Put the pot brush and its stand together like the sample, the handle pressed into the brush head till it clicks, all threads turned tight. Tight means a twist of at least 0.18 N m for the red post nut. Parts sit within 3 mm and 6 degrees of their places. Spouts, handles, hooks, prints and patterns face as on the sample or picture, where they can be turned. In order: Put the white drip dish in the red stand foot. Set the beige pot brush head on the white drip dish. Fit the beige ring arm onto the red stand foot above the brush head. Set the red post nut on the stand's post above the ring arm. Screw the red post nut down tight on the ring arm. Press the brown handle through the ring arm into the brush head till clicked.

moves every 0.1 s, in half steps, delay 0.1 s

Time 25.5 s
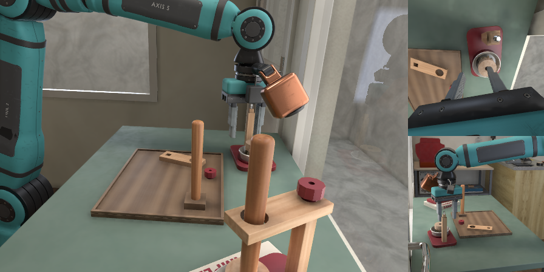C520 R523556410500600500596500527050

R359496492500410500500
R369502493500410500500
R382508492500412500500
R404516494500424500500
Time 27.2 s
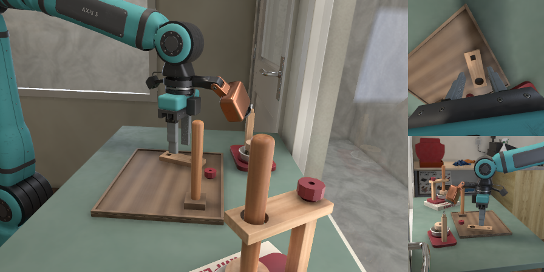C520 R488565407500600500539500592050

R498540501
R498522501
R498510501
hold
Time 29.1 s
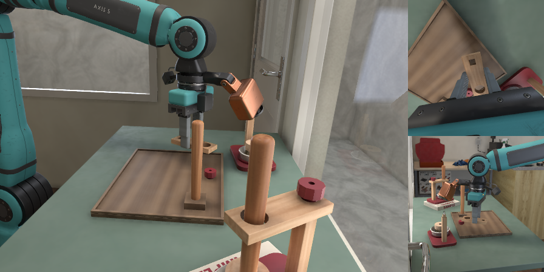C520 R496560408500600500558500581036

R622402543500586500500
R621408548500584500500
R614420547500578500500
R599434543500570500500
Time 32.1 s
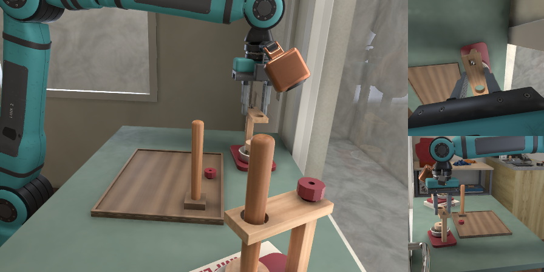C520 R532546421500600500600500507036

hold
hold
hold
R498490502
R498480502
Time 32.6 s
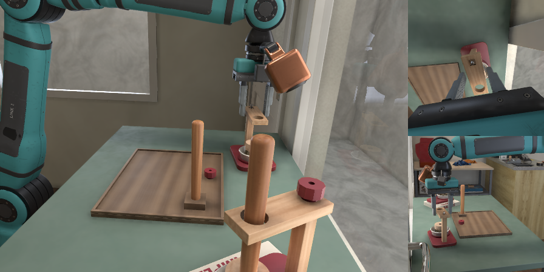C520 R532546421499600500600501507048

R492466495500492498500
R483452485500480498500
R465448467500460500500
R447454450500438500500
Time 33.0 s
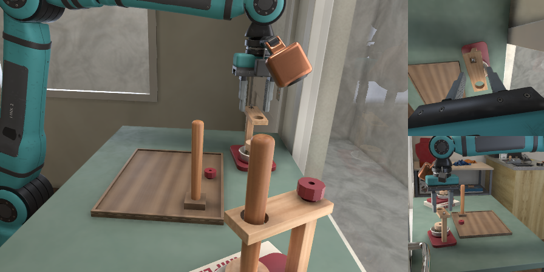C520 R531542420500600500599500511048

R430474432500422500491
R418496417500412500500
R412520409500410500500
R414542406500408500500
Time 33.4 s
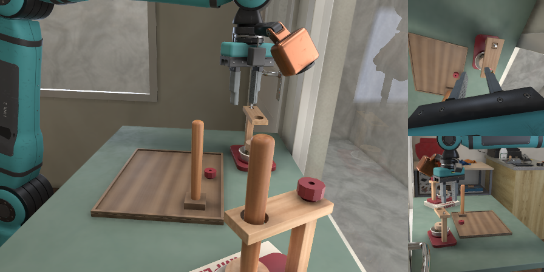C520 R522537411500600500589500546039

R425558412500408500500
R440568420500408500500
R455574433500414500500
R468578445500422500500
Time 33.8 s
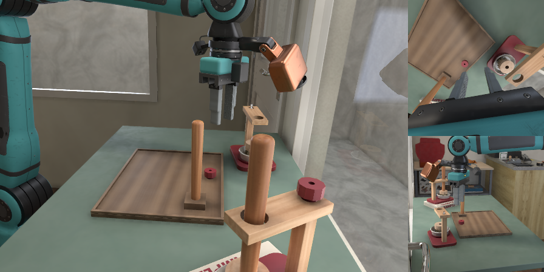C520 R510545396500600501555500583039

R477574460500440500500
R485560478
R491542490498484501500
hold
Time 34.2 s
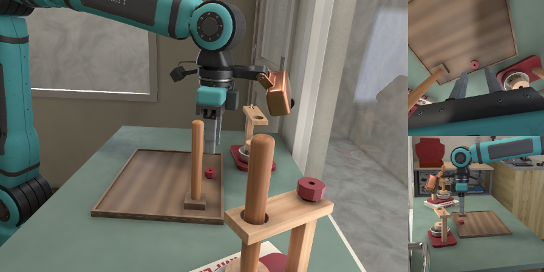C520 R506557389500600501522499598039

hold
hold
hold
R500508502500500498500
R500520502
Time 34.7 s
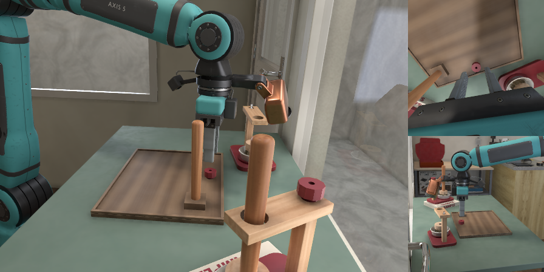C520 R505560388499600500520500598039

R500540502
R498554502
R498554500
R498544500
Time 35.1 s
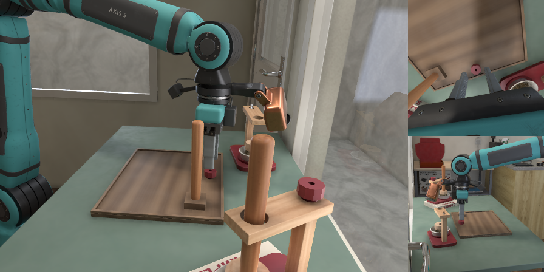C520 R505565388500600500520500598039

R498526500
hold
R498502502
hold
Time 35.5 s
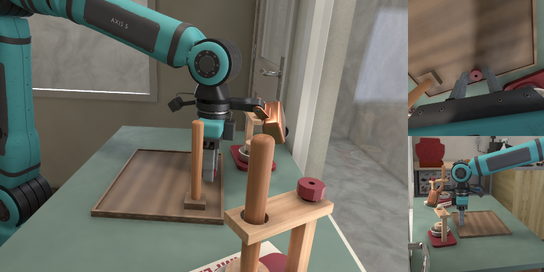C520 R505571388500600500520500598039

hold
hold
R498498500500500500481
hold
hold
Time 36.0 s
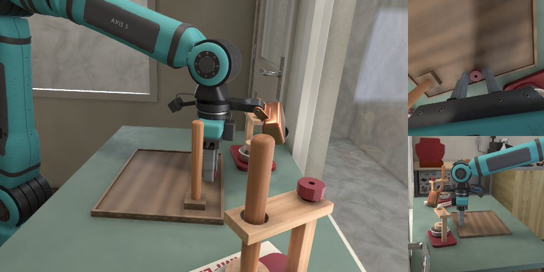C520 R505572388500600500520500598024

hold
R498496502500500500495
R498486502
R498470502500498500500
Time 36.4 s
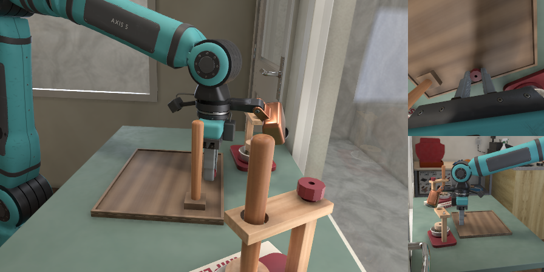C520 R505572388500600500520500598023

R501440504500492500500
R503414505500482500500
R512400510500460500500
R517402515500438500500
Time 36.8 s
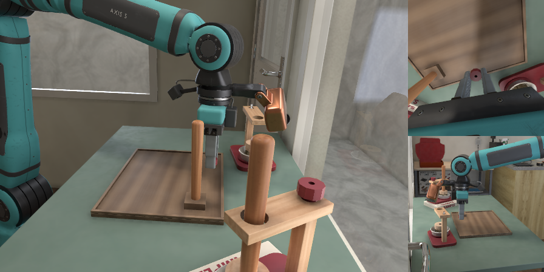C520 R506563389500600500514500599023

R523422522500422500500
R525440525500412500500
R527454531500410500500
R529458535500408500500
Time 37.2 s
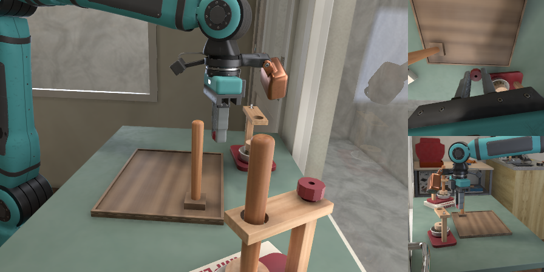C520 R509551392500600500473500596023

R530458542500408500500
R531456546502408501500
R531452554502408501500
R532452557502408501500
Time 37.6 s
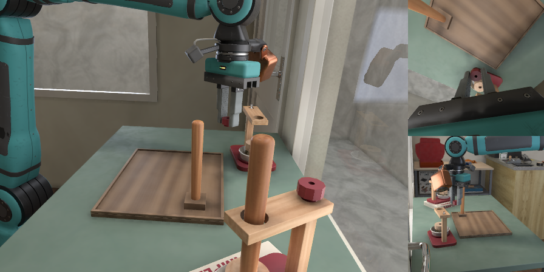C520 R514544398500600500430500571023

R531454558500408500500
R529458560500408500500
R527464556500408500500
R526468554502408499500
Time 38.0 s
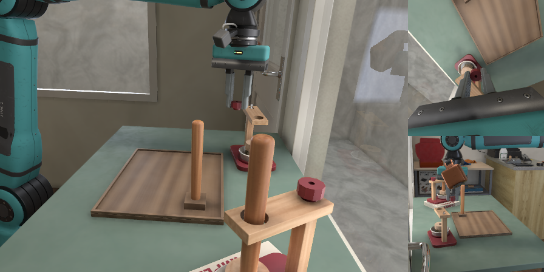C520 R520537407500600500404500528023

R526476550502408500500
R525480548500408500500
R522488547500408500500
R521492546500408500500
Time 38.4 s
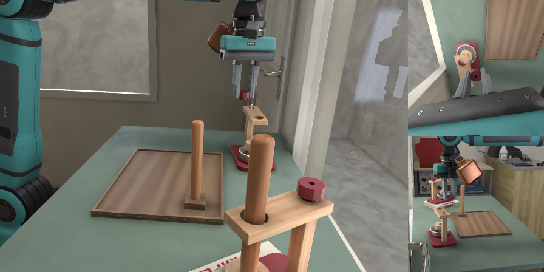C520 R524534415500600500403500478023

R520494544500410500500
R519498541500410500500
R520500540500410500500
R519504538500410500500
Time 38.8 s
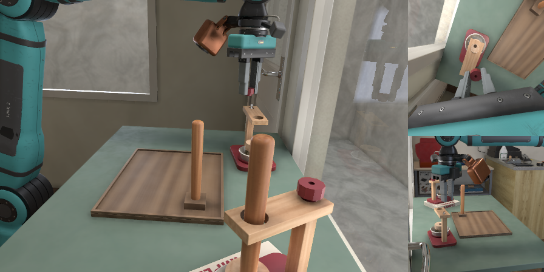C520 R527533422500600500425500434023

R518510535500416500500
R516518533500426500500
R509526523500448500500
R504528514
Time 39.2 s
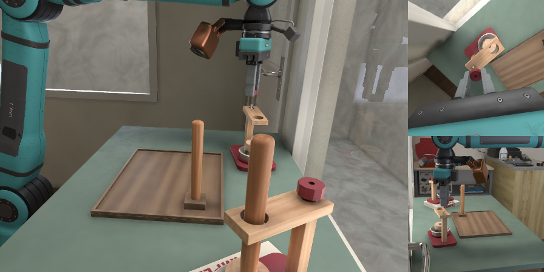C520 R531535427500600500462500408023

R500520504
hold
hold
hold
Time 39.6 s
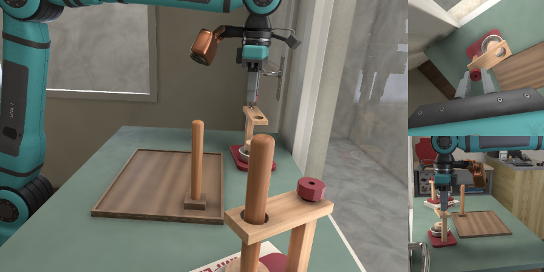C520 R531539428500600500469500405023

R498498501
R500502500500498500500
R500506500
R500510500
R498512501
R498512501
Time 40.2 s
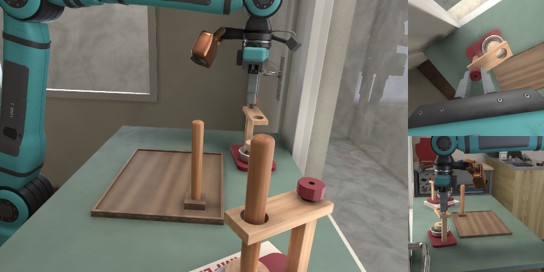C520 R531540428500600500470500405023

R498512501
hold
hold
hold
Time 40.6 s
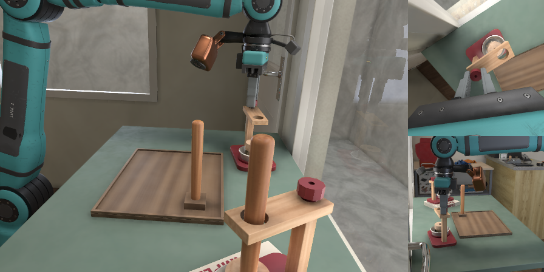C520 R531542428500600500470500405023

R498500501500546500500
R498500501500592500500
R498500501500632500500
R497500499500646500500
R497500500500650500500
